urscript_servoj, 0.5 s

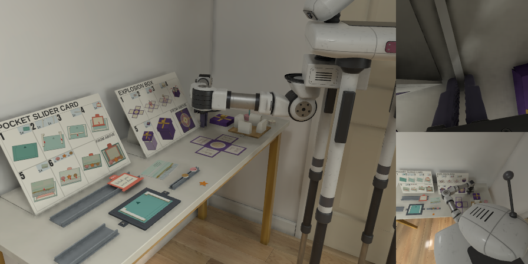R joints -13 92 94 98 88 86 -62, 664 -310 813, 0 0 -100, -39 -92 0, 9. Torso joints 567. Base. Camera 356 1326 1451, 19 -91 -38, -98 -21 1
servoj([-0.2218, 1.6143, 1.6384, 1.7122, 1.5391, 1.4971, -1.0842])
rq_move(234)
set_torso([0.567])
set_base([0.000, 0.000, 0.0000])

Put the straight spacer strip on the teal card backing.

servoj([-0.2789, 1.6960, 1.5103, 1.8276, 1.4388, 1.5937, -1.0985])
rq_move(241)
